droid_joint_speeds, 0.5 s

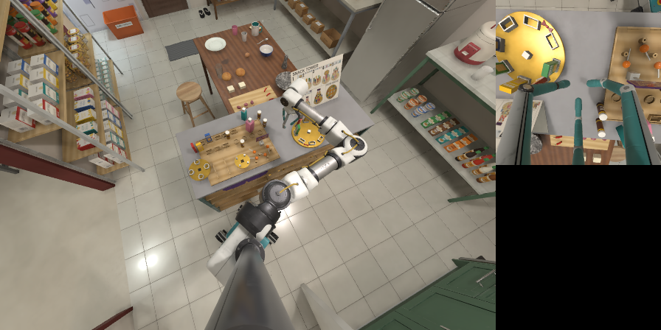R joints 95 113 -92 110 86 -93 -40, 249 -709 146, -1 -6 -100, 80 59 -4, 40, tips 0 -26 199, 23 13 199, -22 13 199. Torso joints 402. Base. Head -50 68. Camera 21 -57 1041, 24 -28 -93, -76 -65 0

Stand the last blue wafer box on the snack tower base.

[-0.06, -0.37, 0.03, 0.15, 0.06, 0.01, 1.00, 0.77, 0.000, 0.000, 0.000, 0.000, 0.000, 0.000, 0.000, 0.000, 0.000, 0.000, 0.000, 0.000, 0.000, 0.00, 0.00]
